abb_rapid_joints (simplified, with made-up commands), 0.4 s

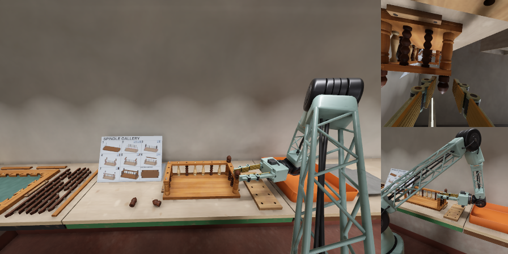R joints 57 49 109 46 104 17, 498 -283 1000, 19 98 -3, -98 19 2, 46. Torso joints 11. Base. Head -21 20. Camera 67 176 1482, 88 -34 -34, -36 -93 0
MoveAbsJ [56.7,49.0,109.3,45.8,103.7,16.8], v10, fine, tool0;
g_MoveTo 45.7;
Set_torso [10.9];
Set_base [0.0,0.0,0.0];
Set_head [-21.0,20.0];

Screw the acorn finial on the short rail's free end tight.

MoveAbsJ [52.0,44.6,104.5,36.4,100.2,19.3], v100, fine, tool0;
